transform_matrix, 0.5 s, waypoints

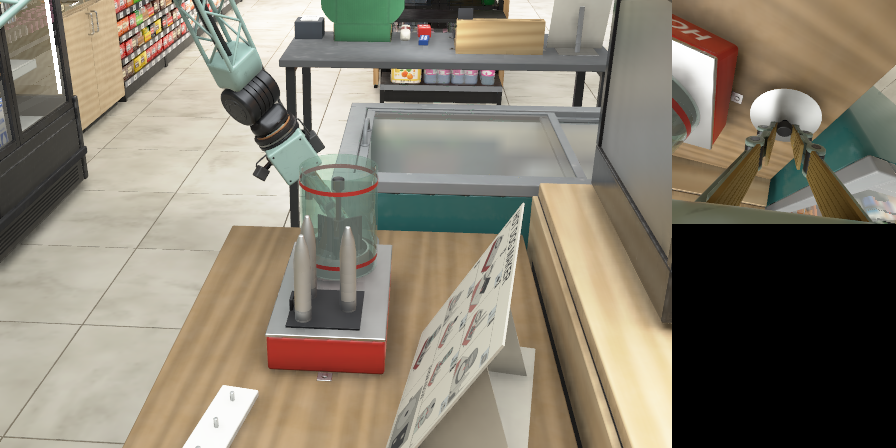R 738 -650 59, 16 -51 -85, 95 30 0, 29. Camera -834 -767 774, 91 8 -41, 8 -100 -1
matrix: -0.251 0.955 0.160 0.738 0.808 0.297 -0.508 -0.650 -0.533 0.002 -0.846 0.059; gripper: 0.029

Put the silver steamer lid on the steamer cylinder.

matrix: -0.269 0.948 0.171 0.724 0.807 0.319 -0.498 -0.655 -0.526 0.004 -0.850 0.263; gripper: 0.000
